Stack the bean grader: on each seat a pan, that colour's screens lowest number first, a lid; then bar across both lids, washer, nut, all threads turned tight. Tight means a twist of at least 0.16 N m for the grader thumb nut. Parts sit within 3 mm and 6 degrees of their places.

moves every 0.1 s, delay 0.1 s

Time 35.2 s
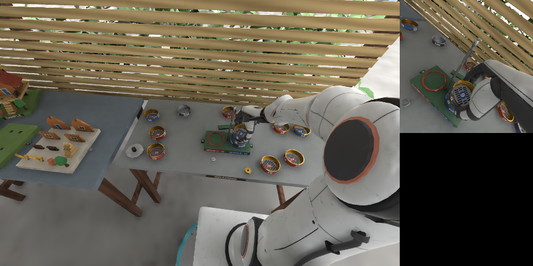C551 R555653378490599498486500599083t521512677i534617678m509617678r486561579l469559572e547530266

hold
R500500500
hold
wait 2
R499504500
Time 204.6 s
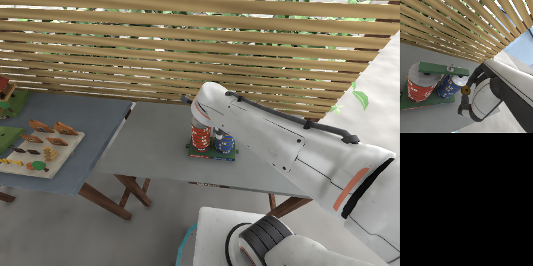C551 R528621352503600503562496578013t524542654i525588656m509564589r486561580l469559573e556534232

R494475522501483501500
R493477522501483501500
R493478522501482501500
R493481522501482501500
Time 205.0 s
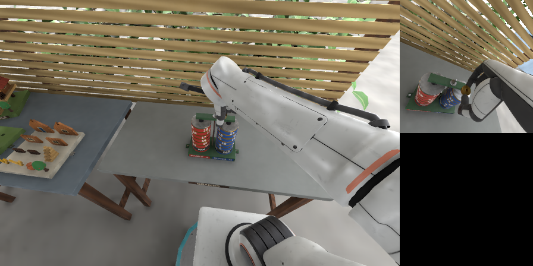C551 R525610362503600503539496592013t524542654i525588656m509564589r486561580l469559573e554533231

R494485521501484501500
R494492518501487501500
R495500514501490501500
R498507508501493501500
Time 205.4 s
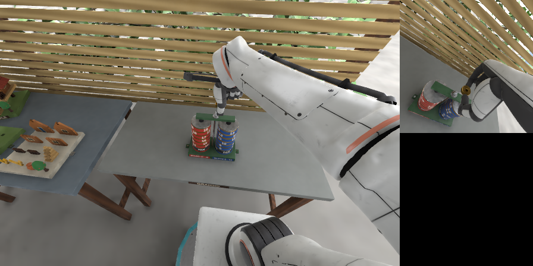C551 R522605370501600504517496598013t524542654i525588656m509564589r486561580l469559573e550532235

R499511504
R500510500
hold
R501501499
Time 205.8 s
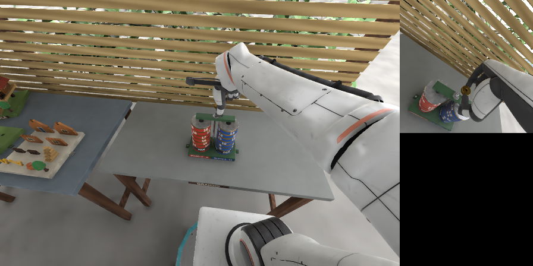C551 R521609372501600504512496599013t524542654i525588656m509564589r486561580l469559573e549532236

Rt501505499i501495499l501501499
Rt500503499i500497499l501500500
Rm500500502r500500501l501500501
Rr500499502l501499502
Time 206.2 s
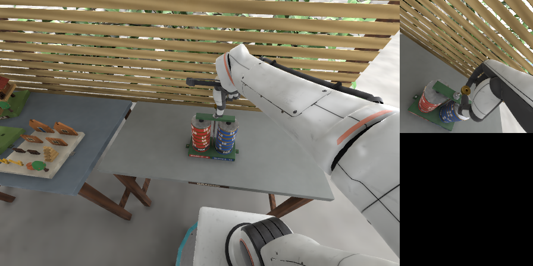C551 R521609372500600505513495599013t524541654i525589657m509564589r486561580l469559572e549532236

R498502499m500499503
R496505498
R496508497
R497508497
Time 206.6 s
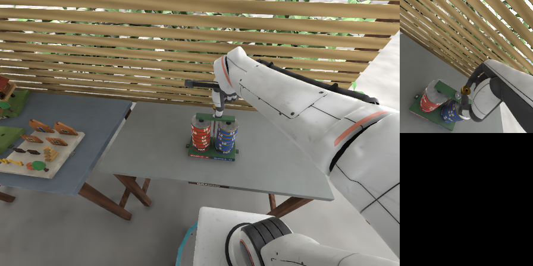C551 R520611371500600505513495599013t524541654i525589656m509563592r486560582l469559574e549532236

R499506499
R501505500
R502504501
R502503501
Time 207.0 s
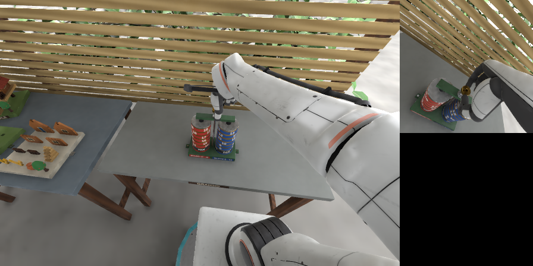C551 R519614371500600504513495599013t524541654i525589656m509563592r486560582l469559574e549532237

R501503501
R500503499
R500502499
hold
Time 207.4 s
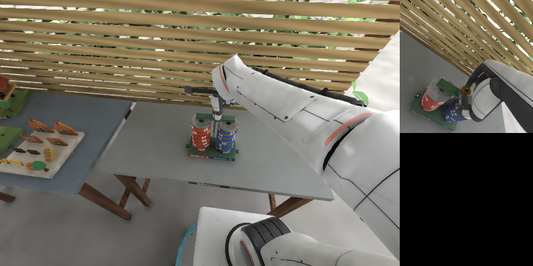C551 R520615371500600505513495599013t524541654i525589656m509563592r486560582l469559574e549531237

hold
hold
R501503499
R501507499
R501508500
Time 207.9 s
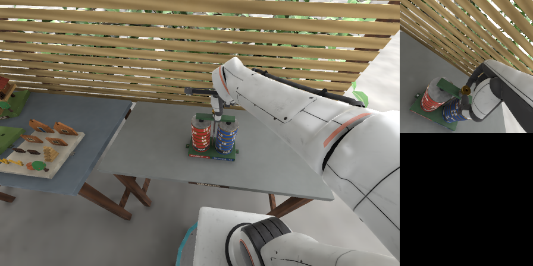C551 R520616371500600505513495599013t524541654i525589656m509563592r486560582l469559574e549531238

R501506500
hold
R500500499r500500501l501500501
hold
Rt501504499i501495499
R500500498t501503499i501496499r500500499
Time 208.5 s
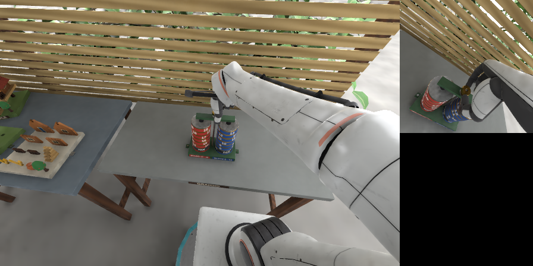C551 R520618372500600505513495599013t524541654i525589656m509563592r486560583l470558575e548531238

R498497494498500500500t500501500i500499500r500500499
R497495490495500500500t500499500i500500499l500500499
R505497488t500497500i500499499
R515499486t500496500i501497498
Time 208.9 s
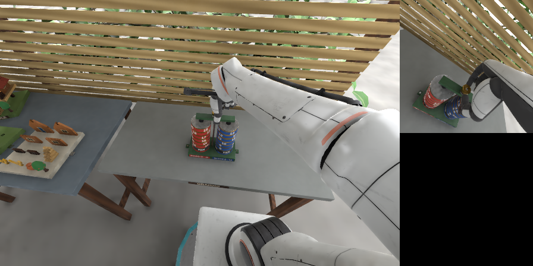C551 R519617369500600501513499599016t524542654i523597659m509563592r486560582l469558574e549531238

R514500478t500496500i501496498
R505501472t500498500i501496497l500500501
R489501476i501496497
R477500486i501496498
